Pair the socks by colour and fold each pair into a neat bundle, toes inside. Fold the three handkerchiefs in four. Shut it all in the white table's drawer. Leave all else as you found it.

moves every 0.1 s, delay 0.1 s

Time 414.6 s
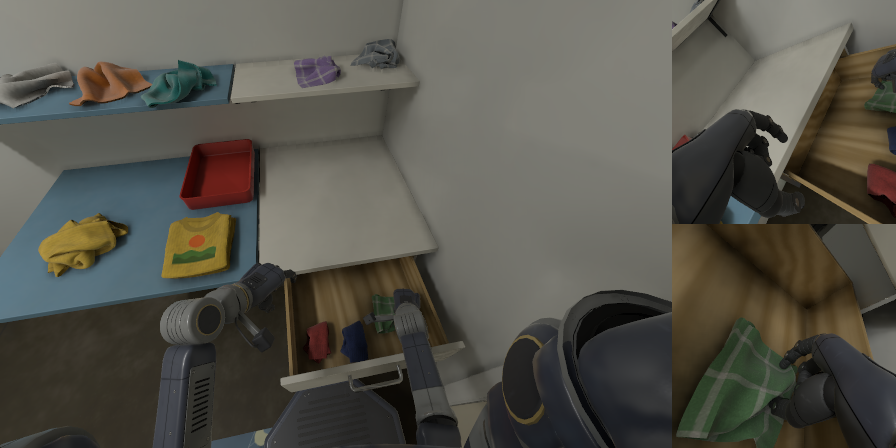C552 R554710322517598499510499600013t515532624i521584625m506536572r491533567l480533562e541630224 L469648311509598515451518414042t512492625i521412625m506456568r490459561l479460555e452632211 E490552

R499503498502501500500
R499503498501500500500
hold
hold
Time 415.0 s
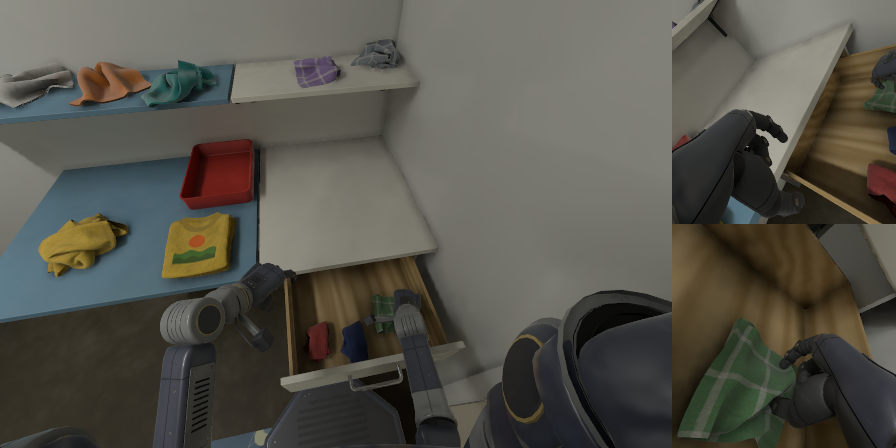C552 R554710322517599501510497599013t515532624i521584625m506536572r491533567l480533562e540630224 L469648311509598515451518414042t512492625i521412625m506456568r490459561l479460555e452632211 E490552

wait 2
Rt498483500
Rt496468500
Rt495469501
hold
R499503498t498485499
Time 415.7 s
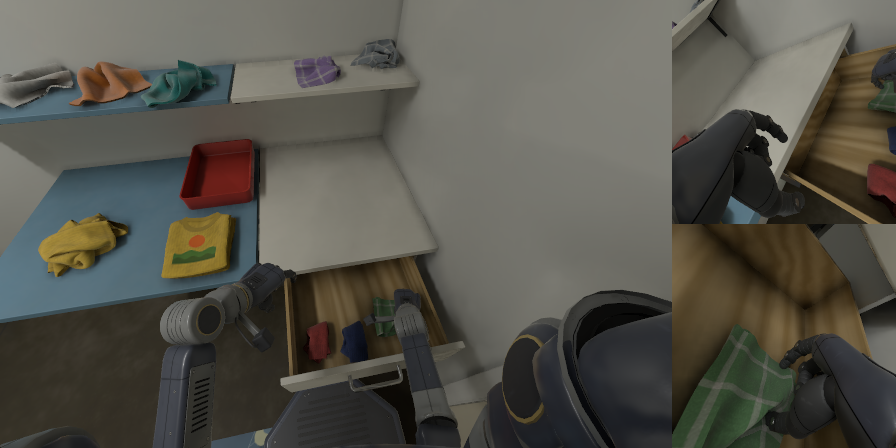C552 R554710322517599501510498599037t511508625i521584625m506536572r491533567l480533562e540630224 L469648311509598515451518414042t512492625i521412625m506456568r490459561l479460555e452632211 E490552

Rt500488498
hold
Rt501496499
Ri500501500
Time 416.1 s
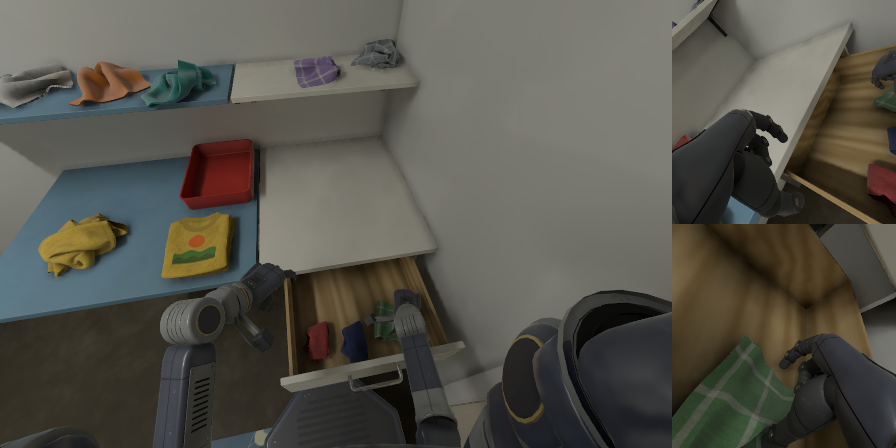C552 R554710322517599500510498599052t508493624i521584625m506536572r491533567l480533562e541630224 L469647311509598515451518414042t512492625i521412625m506456568r490459561l479460555e452632211 E490552

hold
hold
Rt504516501i500508500
Ri500516498
Rt504516501i501517498
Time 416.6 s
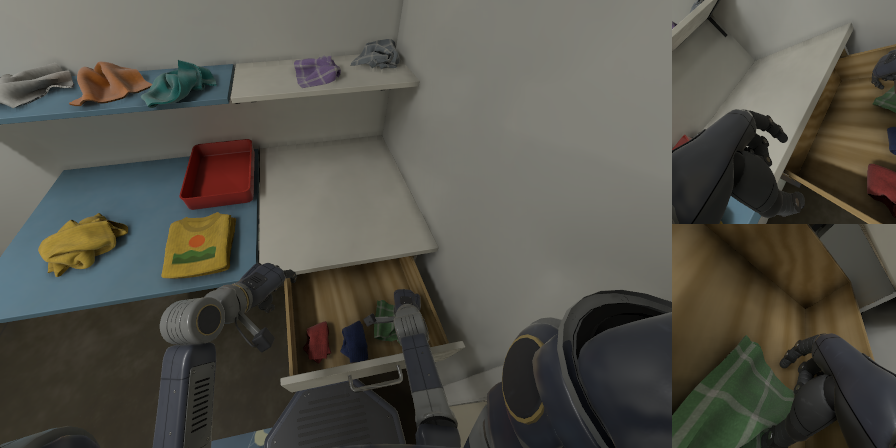C552 R554710322517599501510498599050t509497624i521588625m506536572r491533567l480533562e540630224 L469647311509598515451518414042t512492625i521412625m506456568r490459561l479460555e452632211 E490552

Rt503509500i502517496
Ri502517495
Ri502517494
Ri501516492
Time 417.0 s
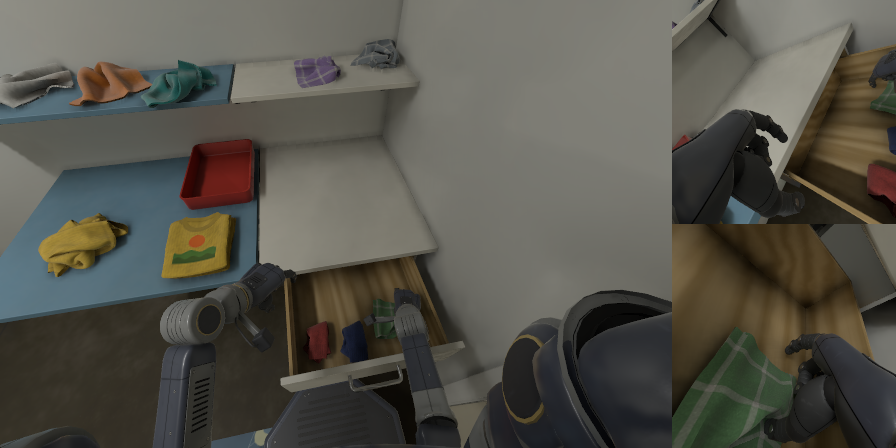C552 R554710322517599500510498599051t511507624i523608622m506536572r491533567l480533562e541630224 L469647311509598515451518414042t512492625i521412625m506456568r490459561l479460555e452632211 E490552

Ri501514492
Ri501510494
hold
Ri500503498
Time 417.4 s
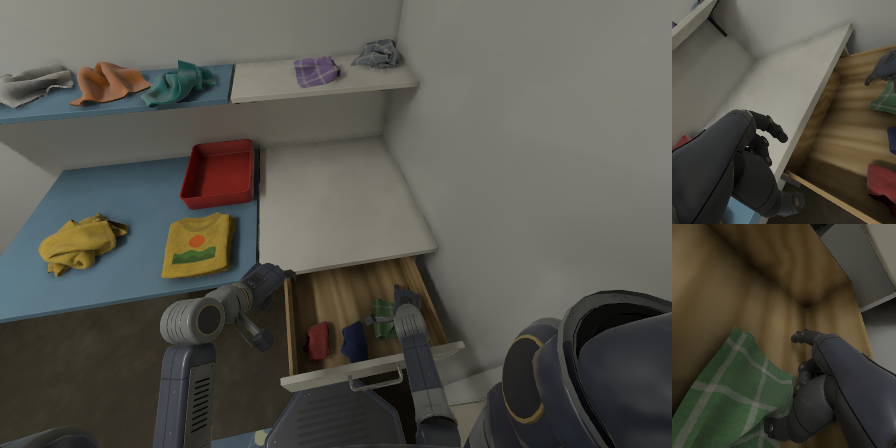C552 R554710322517599500510498599060t511507624i524628612m506536572r491533567l480533562e541630224 L469647311509598515451518414042t512492625i521412625m506456568r490459561l479460555e452632211 E490552

Ri500502499
hold
Rm500500507
Rm500503511
Rm500503511
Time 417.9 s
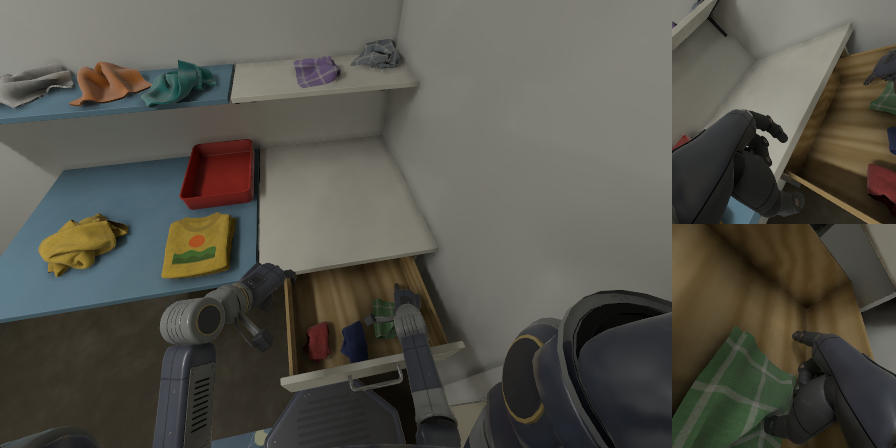C552 R554710322517599500510498599060t511508624i524631610m506535576r491533567l480533562e540630224 L469647311509598515451518414042t512492625i521412625m506456568r490459561l479460555e452632211 E490552

Rm500505511
Rm500506511
Rm500504509
Rm500503507
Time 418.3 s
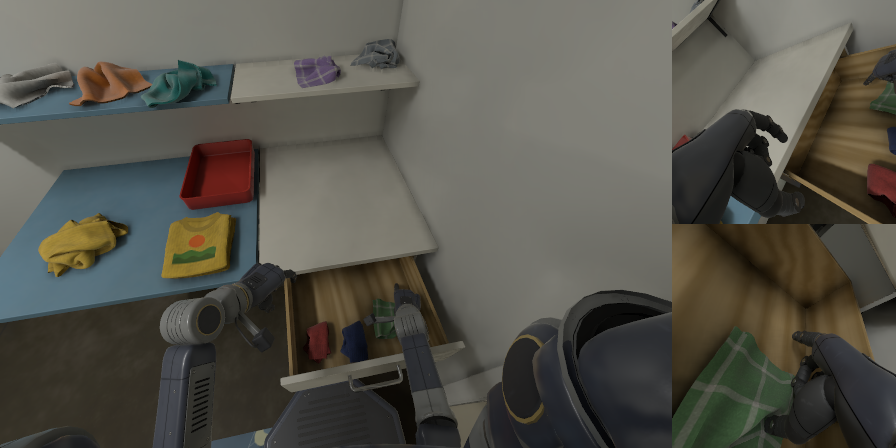C552 R554710322517599500510498599063t511508624i524631610m506541589r491533567l480533562e541630224 L469647311509598515451518414042t512492625i521412625m506456568r490459561l479460555e452632211 E490552

Rm500501506
Rm500500505
Rm500500505
Rm500501505
Rm499501505
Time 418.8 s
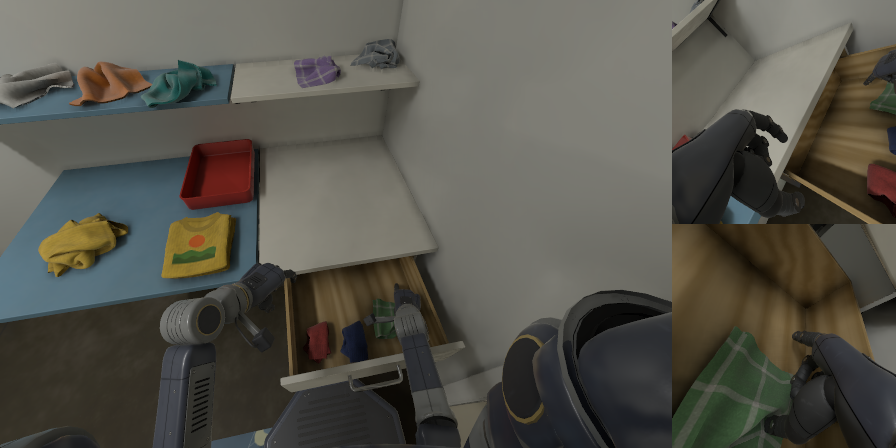C552 R554710322517599500510498599064t511508624i524631610m506543599r491533567l480533562e541630224 L469647311509598515451518414042t512492625i521412625m506456568r490459561l479460555e452632211 E490552

Rm499501505
Rm500501505
Rm500501505
Rm501502505
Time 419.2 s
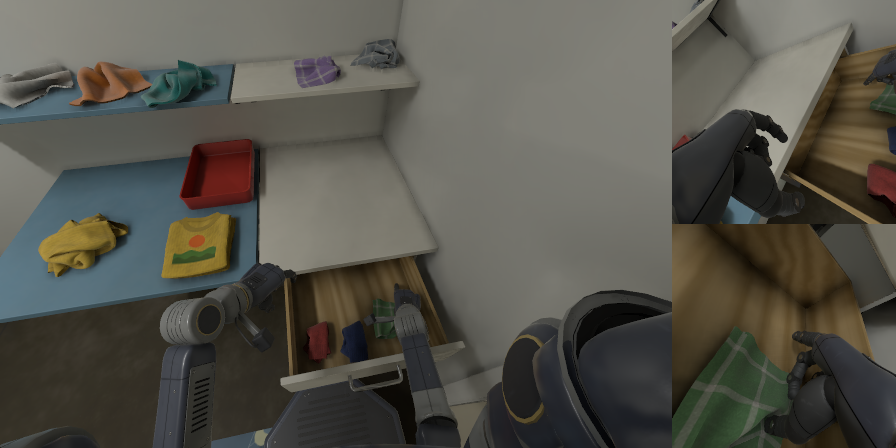C552 R554710322517599500510498599065t511508624i524631610m505544606r491533567l480533562e540630224 L469647311509598515451518414042t512492625i521412625m506456568r490459561l479460555e452632211 E490552

Rm500502505
Rm500502505
Rm499502505
Rm499502505
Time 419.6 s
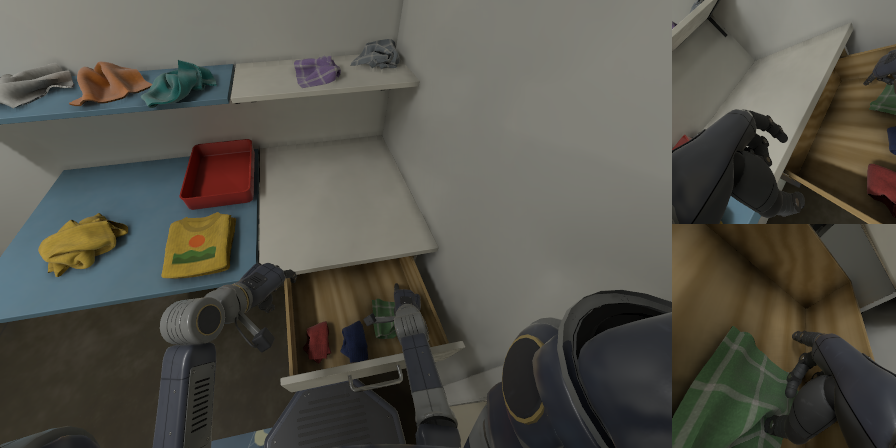C552 R554710322517599500510498599066t511508624i524631610m505547613r491533567l480533562e540630224 L469647311509598515451518414042t512492625i521412625m506456568r490459561l479460555e452632211 E490552

Rm499503505
Rm500503505
Rm500504504
Rm500504504
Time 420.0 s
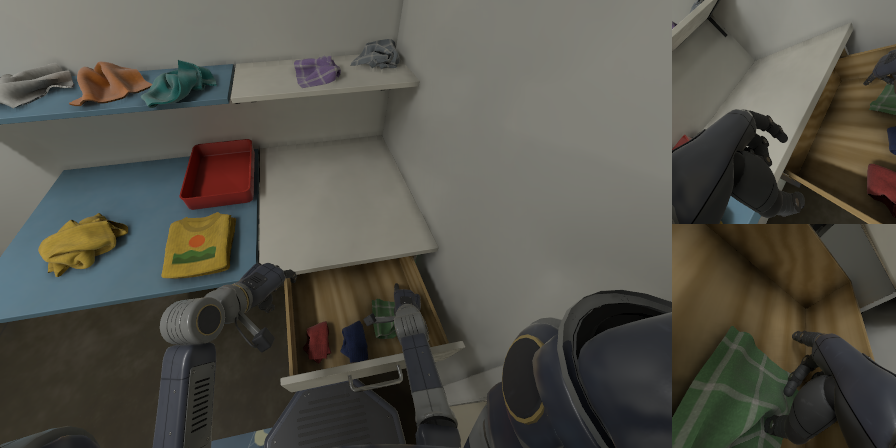C552 R554710322517599500510498599068t511508624i524631610m504550620r491533567l480533562e540630224 L469647311509598515451518414042t512492625i521412625m506456568r490459561l479460555e452632211 E490552

Rm500504504
hold
hold
hold
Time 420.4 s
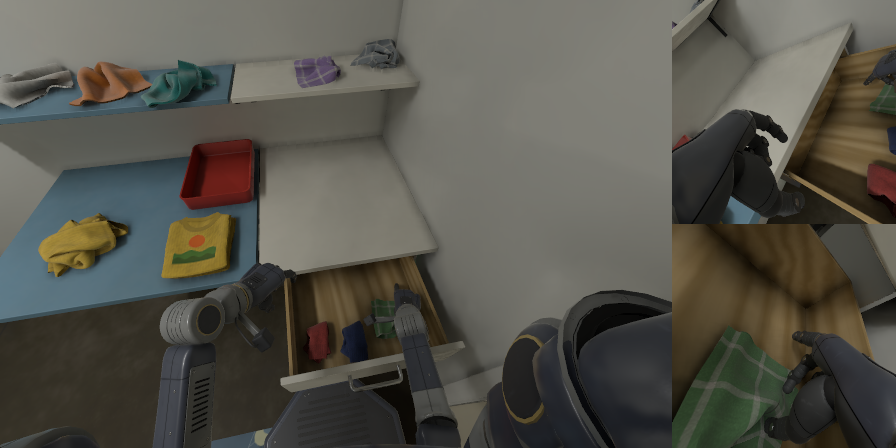C552 R554710322517599500510498599071t511507624i524631610m504555625r491533567l480533562e541630224 L469647311509598515451518414042t512492625i521412625m506456568r490459561l479460555e452632211 E490552

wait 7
R499503500499500500500
R499503500496500500500
R498503500496500500500
R498502500
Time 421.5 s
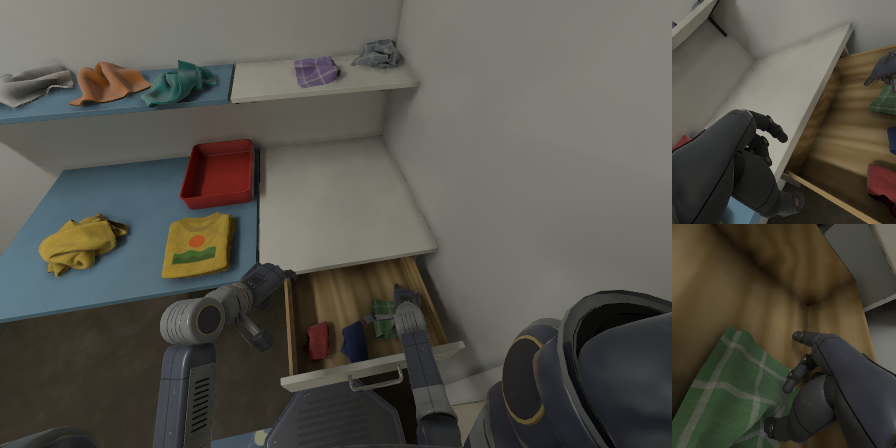C552 R554710322517598496510502599070t511508624i524631610m504555625r491533567l480533562e541630225 L469647311509598515451518414042t512492625i521412625m506456568r490459561l479460555e452632212 E490552

R499502499
R499503499
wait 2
Rm500509501
Rm500509499
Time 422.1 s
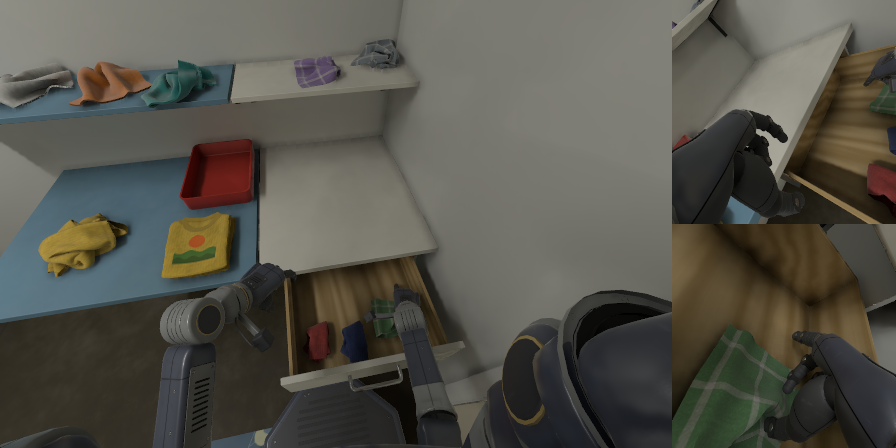C552 R554711322517598496510503599069t511508624i524631610m504554624r491533567l480533562e542631226 L469647311509598515451518414042t512492625i521412625m506456568r490459561l479460555e452632211 E490552

Rm500509500
Rm500511501
Rm500513502
Rm500513502
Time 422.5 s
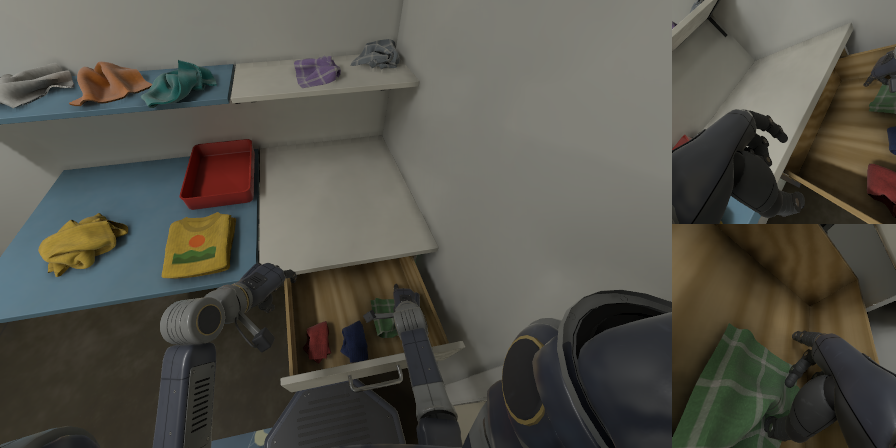C552 R554711322517598495510503599075t511508624i524631610m504565624r491533567l480533562e542631226 L469647311509598515451518414042t512492625i521412625m506456568r490459561l479460555e452632211 E490552

Rm500511502
hold
hold
hold
hold
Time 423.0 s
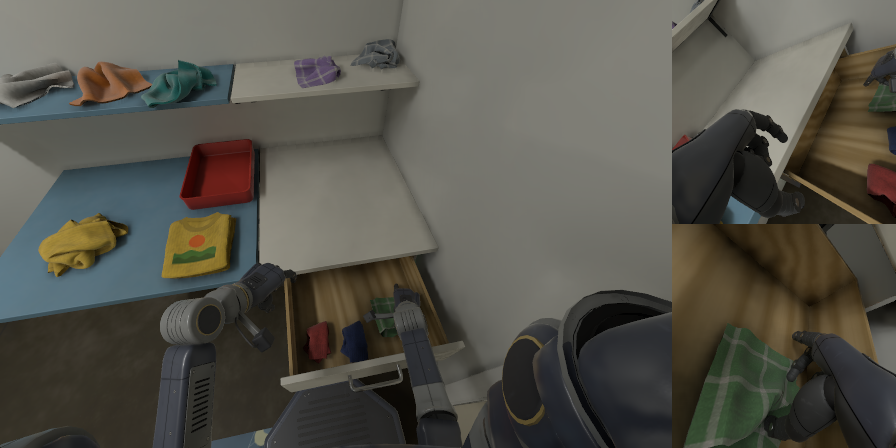C552 R554710322517598496510503599078t511509624i524631610m504573624r491533567l480533562e542631226 L469647311509598515451518414042t512492625i521412625m506456568r490459561l479460555e452632212 E490552

Rm500502501
Rm499492502
hold
Rm499492502
Rm500490500
Rm501490499
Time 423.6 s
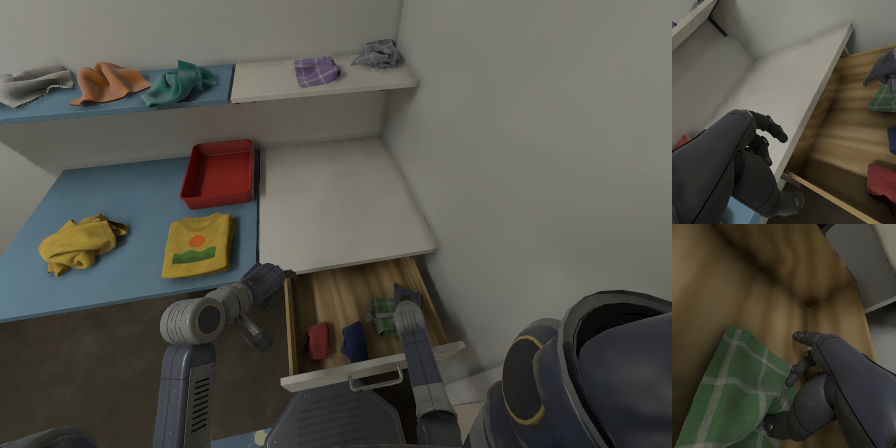C552 R554710323517598496510502599074t512509624i524631610m503565625r491533567l480533562e542631226 L469647311509598515451518414042t512492625i521412625m506456568r490459561l479460555e452632211 E490552

Rm501489498
hold
hold
R499503498m500499500
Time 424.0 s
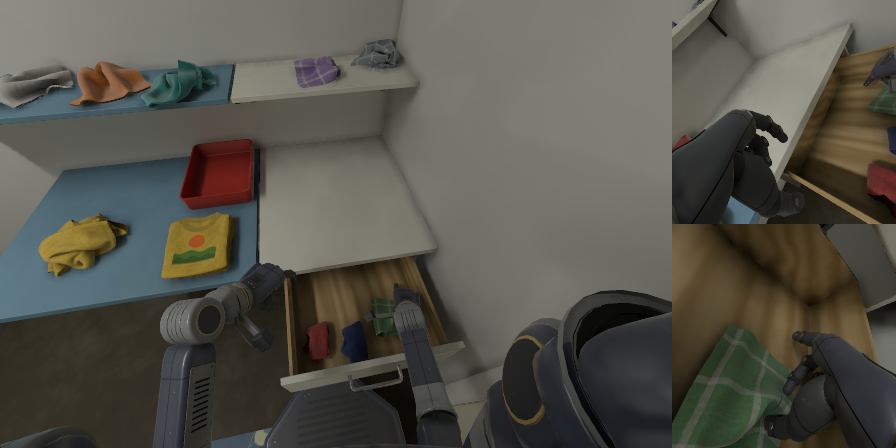C552 R554710323517598496510503599067t512510624i524631610m504552624r491533567l480533562e542631226 L469647311509598515451518414042t512492625i521412625m506456568r490459561l479460555e452632211 E490552

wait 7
Rt498486500m500504502
Rt498485500
Rt498485499
Rt499488498
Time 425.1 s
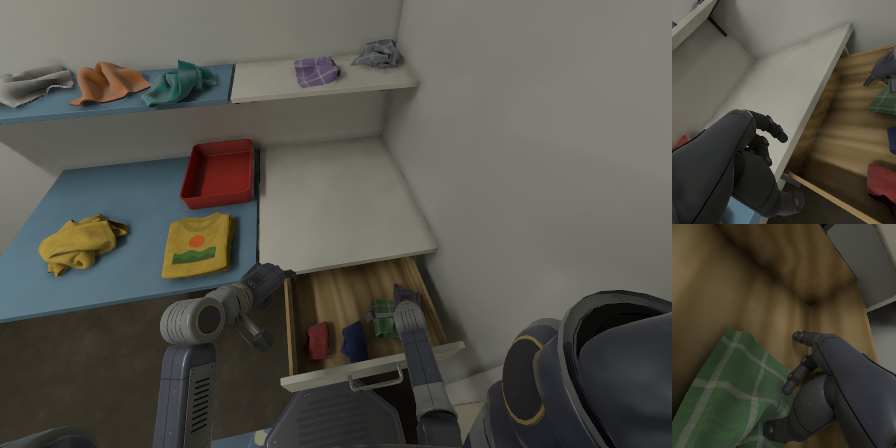C552 R554711323517598495510503599076t510501624i524631610m504553624r491533567l480533562e542631226 L469647311509598515451518414042t512492625i521412625m506456568r490459561l479460555e452632211 E490552

hold
hold
hold
hold
hold
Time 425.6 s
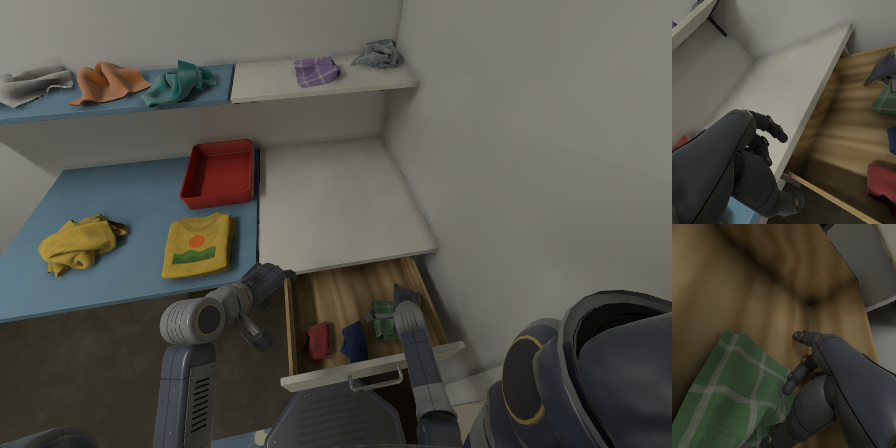C552 R554711322517598496510502599088t509489622i524631610m504553624r491533567l480533562e542631226 L469647311509598515451518414042t512492625i521412625m506456568r490459561l479460555e452632211 E490552

Rt501507502m501488492
Rm501485491
Rm500486490
Rm499488489
Rm500492491
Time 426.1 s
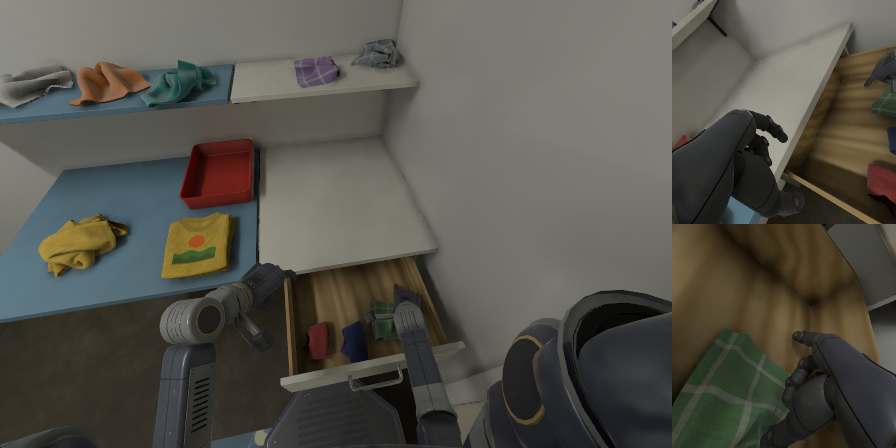C552 R554711322517598495510503599077t509493624i524631610m505539615r491533567l480533562e542631226 L469647311509598515451518414042t512492625i521412625m506456568r490459561l479460555e452632211 E490552

Rm500494492
Rm500497494
Rm500498494
Rm500499495
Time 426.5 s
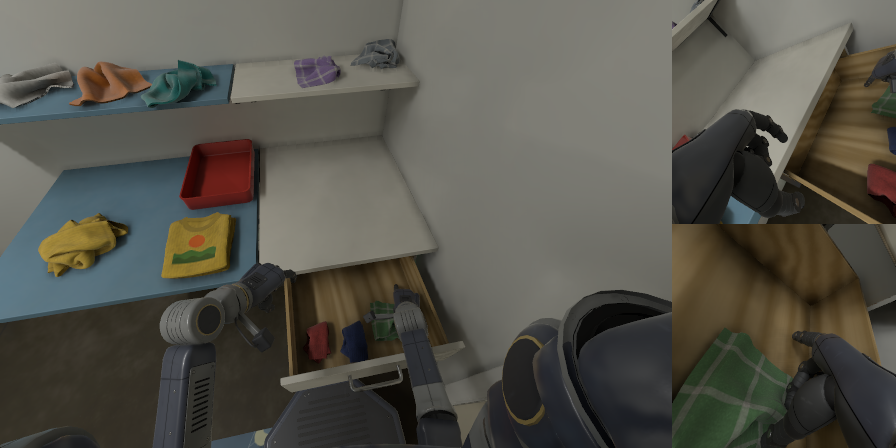C552 R554711322517598495510503599072t509493624i524631610m505531605r491533567l480533562e542631226 L469647311509598515451518414042t512492625i521412625m506456568r490459561l479460555e452632211 E490552

Rm500500495
Rm500500495
Rm500500495
R499501499501500500500m500500494
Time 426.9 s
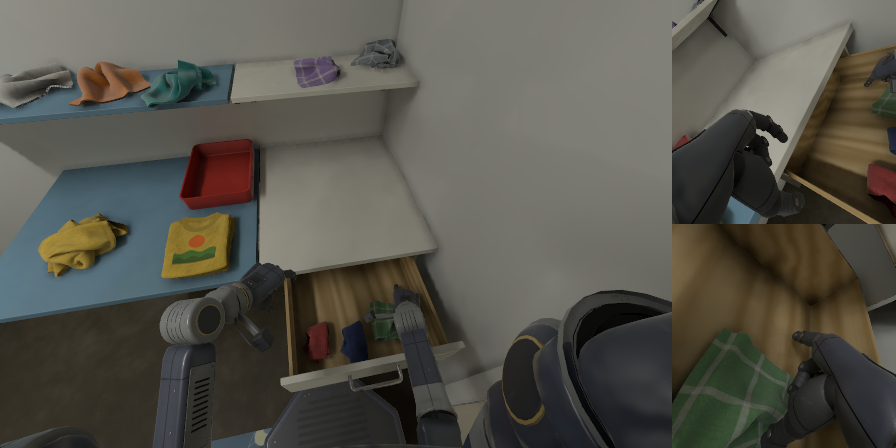C552 R554711322517598495510503599072t509494624i524631610m505530597r491533567l480533562e542631226 L469647311509598515451518414042t512492625i521412625m506456568r490459561l479460555e452632211 E490552

R499501499503500500500m500500495
R499501499505499500500m501500495
R499502498m501501495
Rm500501495
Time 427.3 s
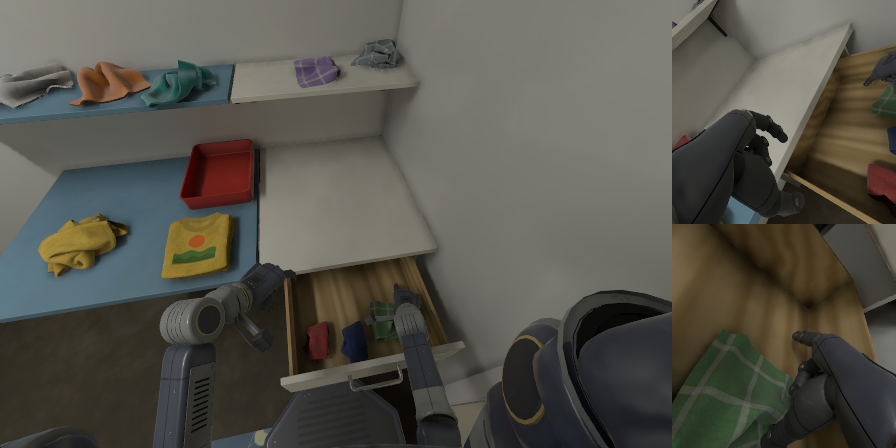C552 R554711322517599500509499600073t509493624i524631610m506530590r491533567l480533562e541630225 L469647311509598515451518414042t512492625i521412625m506456568r490459561l479460555e452632211 E490552

R500504499m500501495
Rm500501495
Rm500501495
R499503498m500502495
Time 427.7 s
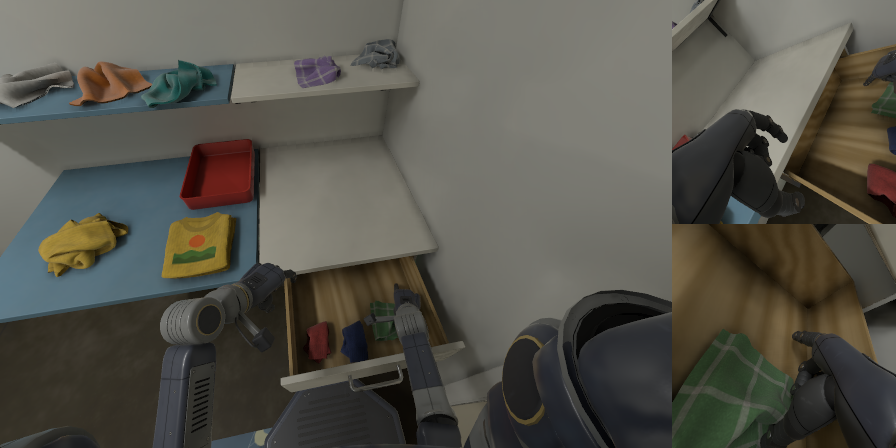C552 R554711322517599499509499600074t509492624i524631610m506531583r491533567l480533562e541630225 L469648311509598515451518414042t512492625i521412625m506456568r490459561l479460555e452632211 E490552

Rm500502496
Rm500502496
Rm500502497
Rm500501498
Rt502508500
Rt504520501
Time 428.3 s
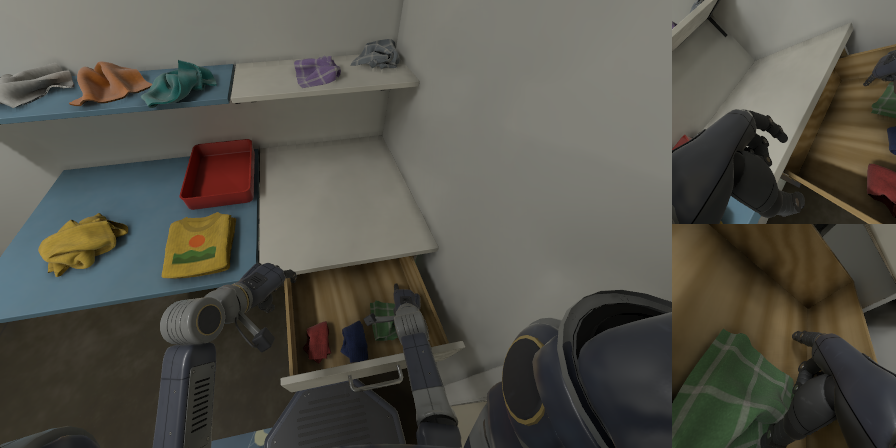C552 R554711322517599499509499600075t509493624i524631610m506534577r491533567l480533562e541630224 L469648311509598515451518414042t512492625i521412625m506456568r490459561l479460555e452632211 E490552

Rt506534502
Rt507533501
Rt509532499
Rt514536493
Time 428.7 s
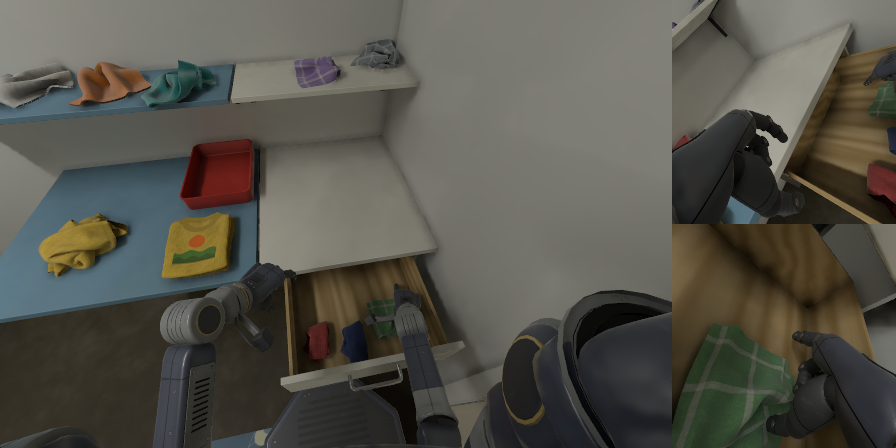C552 R554708325517598499509499600053t509514625i524631610m506534576r491533567l480533562e541628227 L468645313509598516451518414042t512492625i521412625m506456568r490459561l479460555e452630214 E490552

Rt517536488
Rt517529486
Rt504501499
Rt492481508
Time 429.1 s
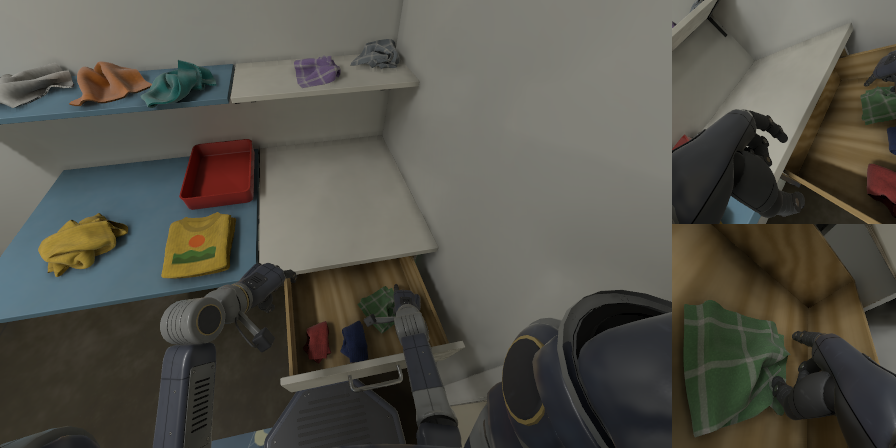C552 R554711322517599500509499600013t526555615i524631610m506534576r491533567l480533562e541630224 L469648311509598515451518414042t512492625i521412625m506456568r490459561l479460555e452632211 E490552

Rt488475511
Rt491480507
Rt495486504
hold
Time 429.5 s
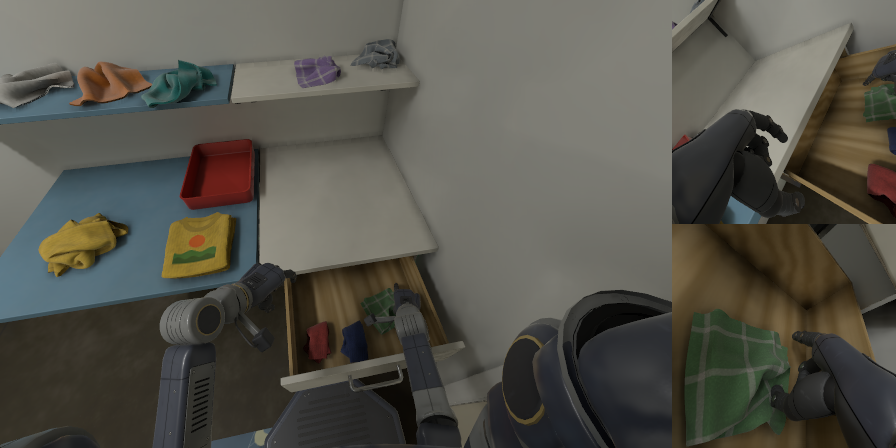C552 R554710323517599501509498600027t518541622i524631610m506534576r491533567l481534562e541630224 L469647311509598516451518414042t512492625i521412625m506456568r490459561l479460555e452632212 E490552

Rt499492502
Rt499494502
Rt500495501
hold
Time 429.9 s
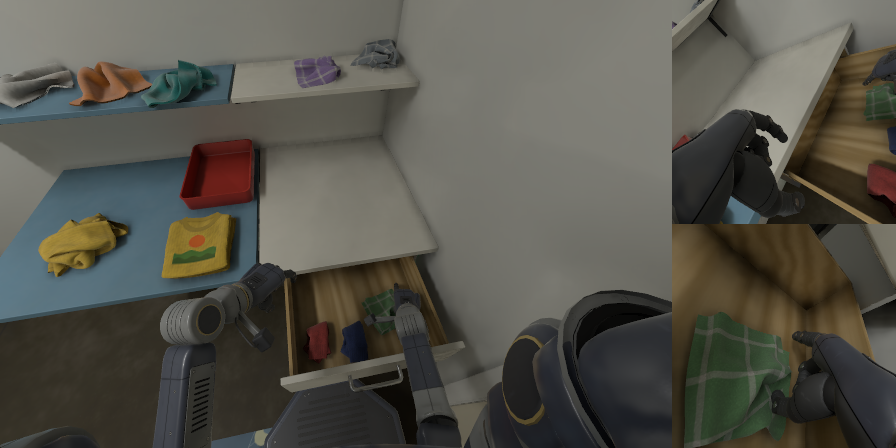C552 R554710323517599501509498600030t515538622i524631610m506534576r491533567l480533562e541630224 L469648311509598515451518414042t512492625i521412625m506456568r490459561l479460555e452632211 E490552

Rt500494502
Rt500494502
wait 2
R499504496505501499500
R499504496509501498500
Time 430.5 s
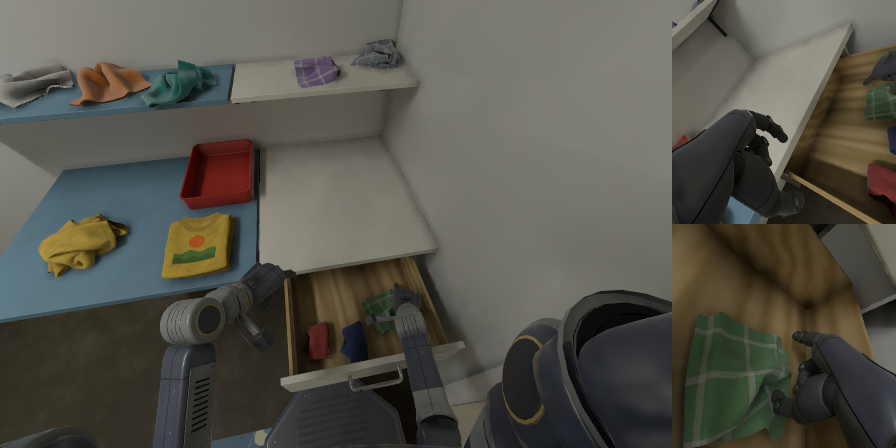C552 R554710323517599501509498600030t515537622i524631610m506535576r491533567l480533562e541630224 L469647311509598515451518414042t512492625i521412625m506456568r490459561l479460555e452632211 E490552

R498504496506501499500
R499504497502500500500
hold
R499505497t500495502
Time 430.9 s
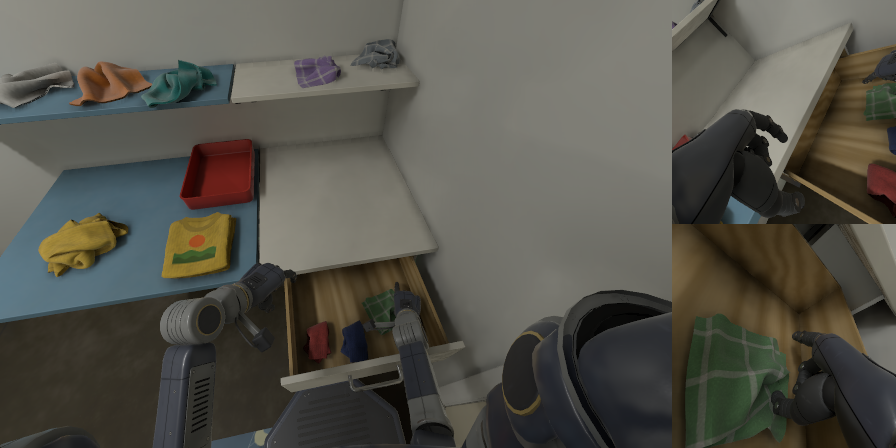C552 R554710323518598510510488599031t515537622i524631610m506535576r491533567l480533562e537629222 L469647311509598515451518414042t512492625i521412625m506456568r490459561l479460555e452632212 E490552

hold
Rt500495502
Rt500494502i499494505
Ri498489508
Ri498485510
Ri498484508
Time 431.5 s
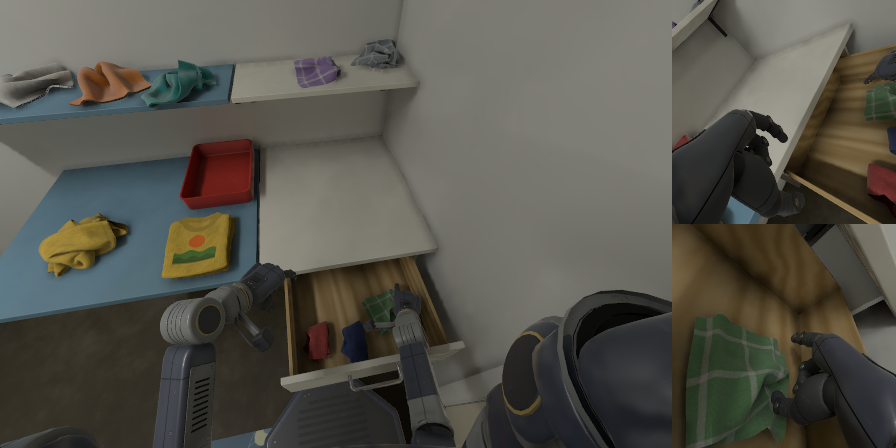C552 R554710323518598510510488599029t515537623i524627613m506535576r491533567l480533562e537628222 L469647311509598515451518414042t512492625i521412625m506456568r490459561l479460555e452632212 E490552

Ri498483507
Ri499491504
Ri500499500
hold
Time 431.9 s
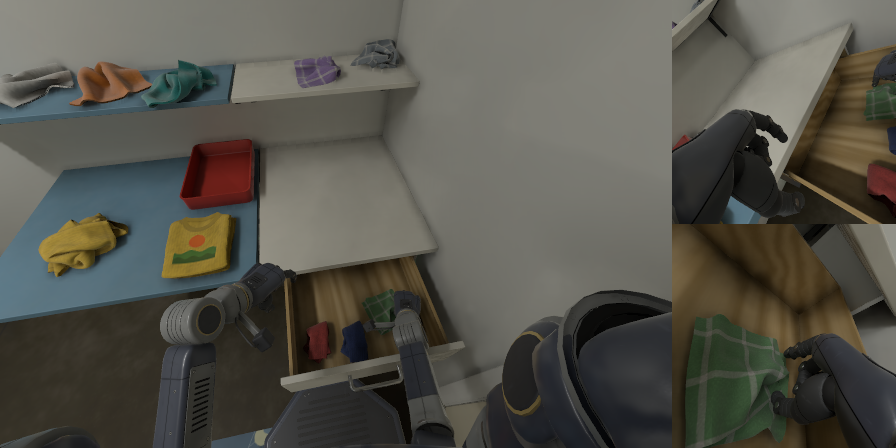C552 R554710323518598510510488599017t515537623i521602625m506535576r491533567l480533562e537628222 L469647311509598515451518414042t512492625i521412625m506456568r490459561l479460555e452632212 E490552

Rt500493502
Ri500504499
hold
hold
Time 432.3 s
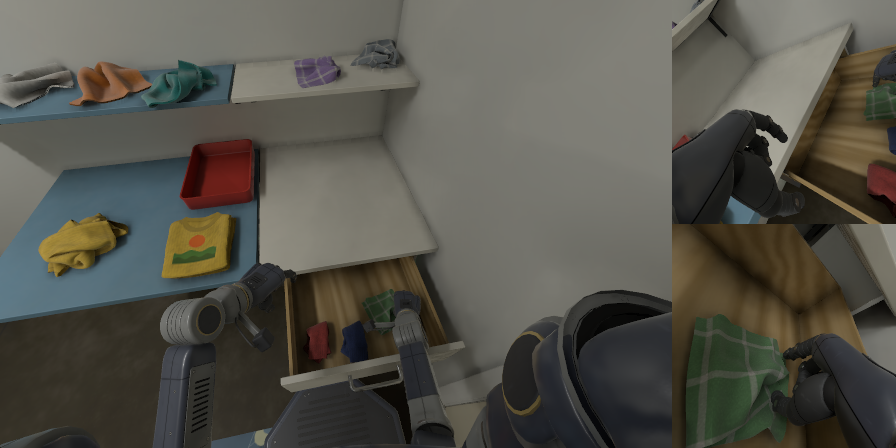C552 R554710323518598510510488599016t515537623i521602625m506534576r491533567l480533562e537628222 L469647311509598515451518414042t512492625i521412625m506456568r490459561l479460555e452632212 E490552

Ri500502500
hold
Ri500499500
Ri500495501
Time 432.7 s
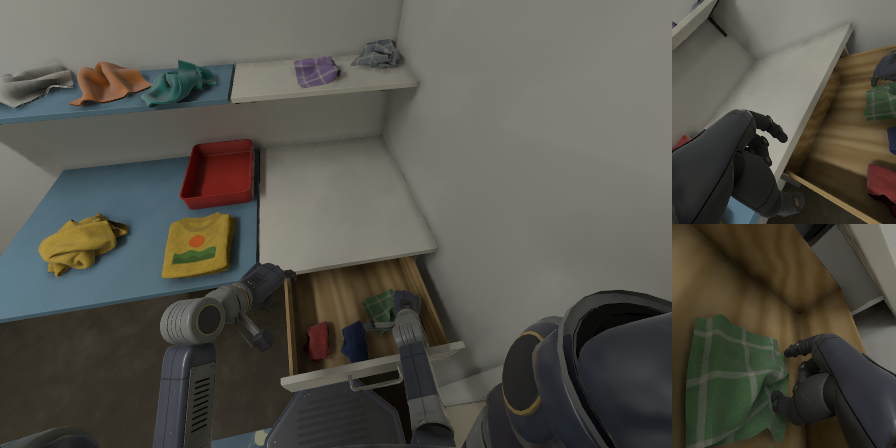C552 R554710323518598510510488599018t515537623i521605624m506534576r491533567l480533562e537628222 L469647311509598515451518414042t512492625i521412625m506456568r490459561l479460555e452632212 E490552

hold
R500504497
R499501497
R499498499
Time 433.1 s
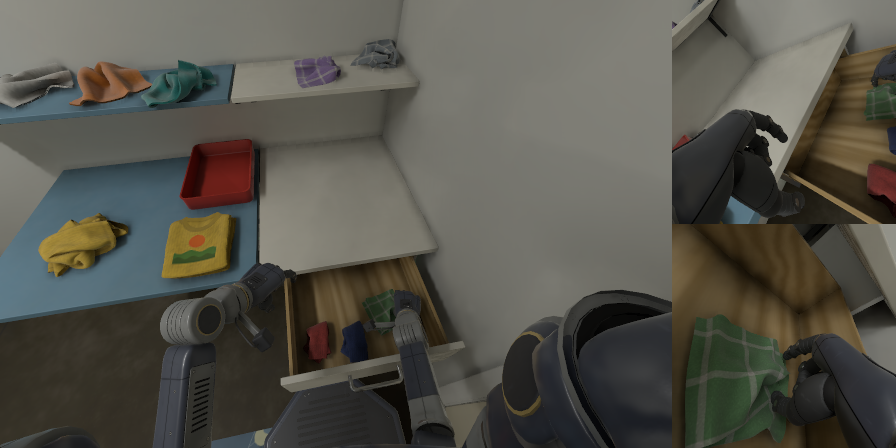C552 R554710323518598510510488599017t515536623i521600625m506534576r491533567l480533562e537628222 L469648311509598515451518414042t512492625i521412625m506456568r490459561l479460555e452632212 E490552

R499497502498500500500
R499498505497499500500
R498498507497499500500
R497499506497499500500
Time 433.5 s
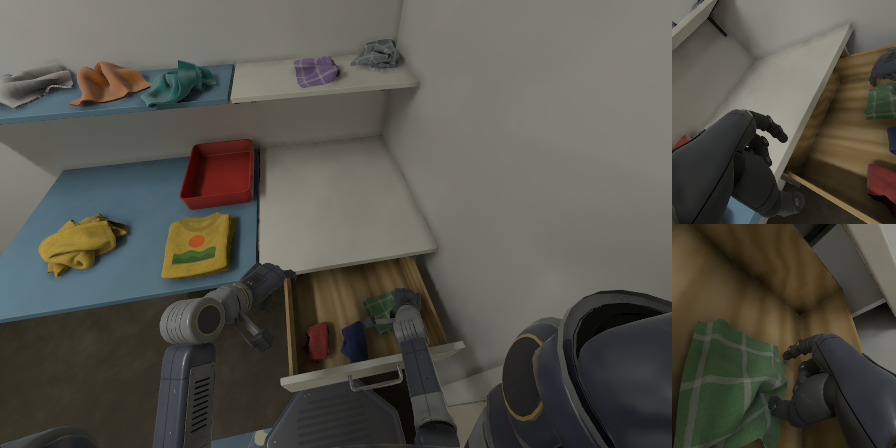C552 R554709323518598507509491599022t515530625i521600625m506534576r491533567l480533562e539629222 L469647311509598515451518414042t512492625i521412625m506456568r490459561l479460555e452632211 E490552

R497500503
hold
hold
Rt500504500i500496500
Ri500492501
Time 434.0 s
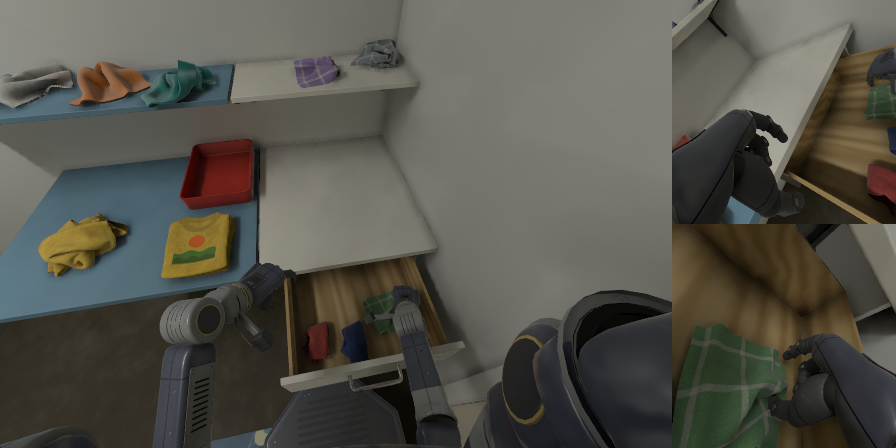C552 R553708325518598504508494599022t515530625i521600625m506534576r491533567l480533562e541630224 L469647311509598515451518414042t512492625i521412625m506456568r490459561l479460555e452632211 E490552

Ri500492501
Ri500492500
Ri500494500
Ri500495500
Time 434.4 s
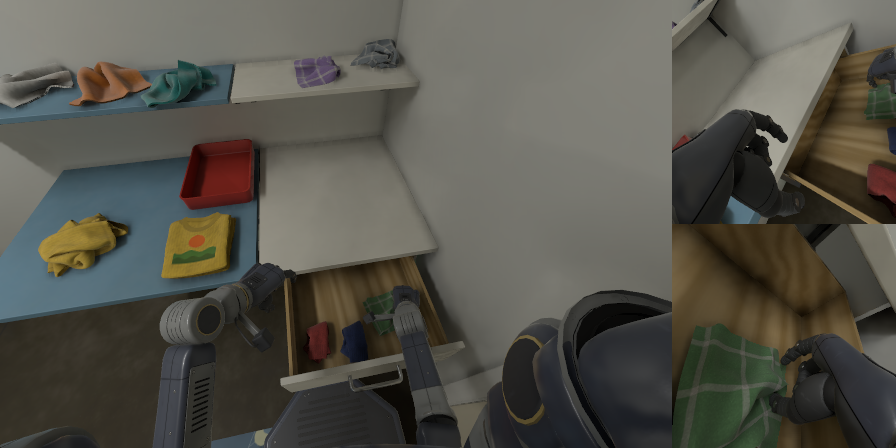C552 R553708325518598504508494599013t515534625i521589626m506534576r491533567l480533562e541630224 L469647311509598515451518414042t512492625i521412625m506456568r490459561l479460555e452632211 E490552

Ri500497500
hold
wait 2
R500501499499501500500
R500502499499503500500
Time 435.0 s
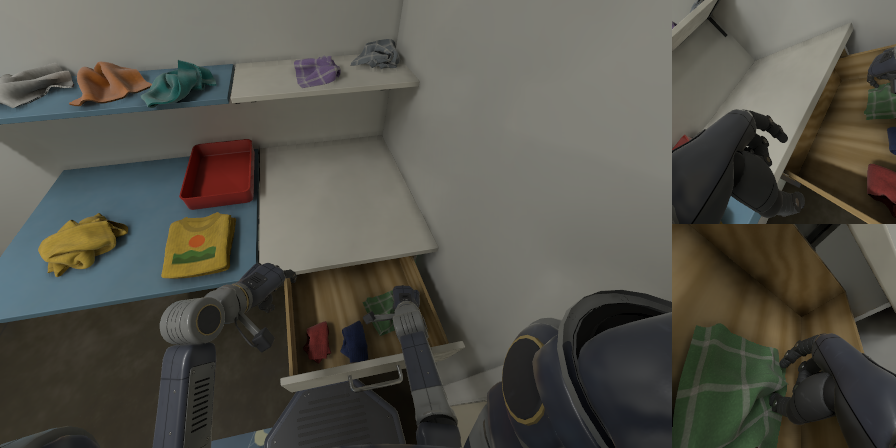C552 R554708325518598504508494599011t515534625i521585626m506534576r491533567l480533562e541630224 L469647311509598515451518414042t512492625i521412625m506456568r490459561l479460555e452632211 E490552

R500503500499503500500
R500504499498503500500
R499503499498503500500
R500503499498503500500
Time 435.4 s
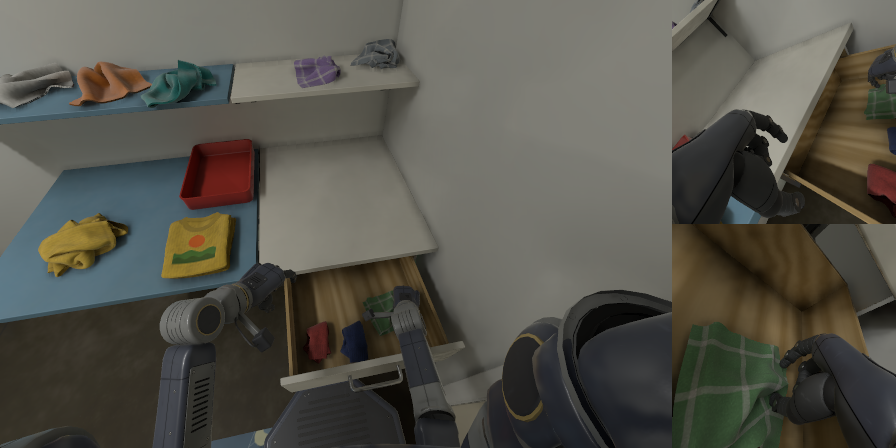C552 R554709325518598501513497599011t515534625i521585626m506534576r491533567l480533562e541631226 L469647311509598515451518414042t512492625i521412625m506456568r490459561l479460555e452632211 E490552

hold
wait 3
R499503499
R499504499
R500505499
